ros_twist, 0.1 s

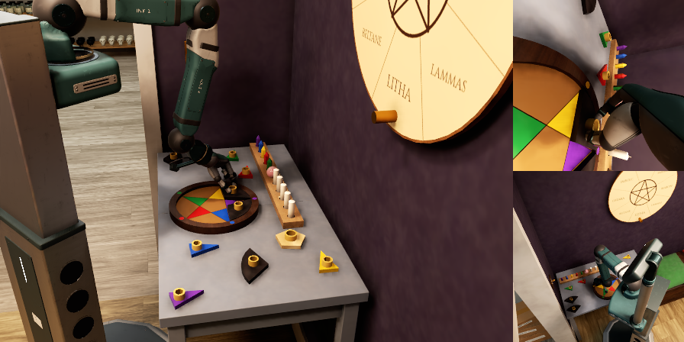R 436 -169 43, 12 -54 -83, 96 26 -3, 11, tips 15 29 124, 16 64 125, 7 45 63. Base. Camera -519 -1061 782, 68 57 -46, 64 -77 1

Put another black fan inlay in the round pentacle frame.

twist: {linear: {x: 0.000, y: 0.000, z: 0.000}, angular: {x: 0.00, y: 0.00, z: 0.00}}
gripper: {position: 0.000}
thumb: {thumb_x: 0.000, thumb_y: 0.000, thumb_z: 0.000}
index: {index_x: 0.000, index_y: 0.000, index_z: 0.000}
middle: {middle_x: 0.000, middle_y: 0.000, middle_z: 0.000}
cmd_vel: {linear: {x: 0.000, y: 0.000}, angular: {z: 0.00}}
